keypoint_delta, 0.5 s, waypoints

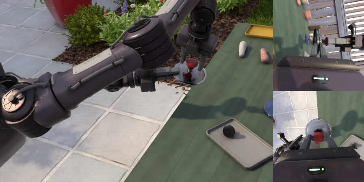R 85 677 1085, -18 95 27, 84 29 -46, 50. L 32 713 1096, 100 -2 -3, -3 -97 -23, 8. Camera 1662, -8 57 82, 99 13 0

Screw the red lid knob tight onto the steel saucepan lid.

R502497503498501493497501493 L500499499500508501500493497
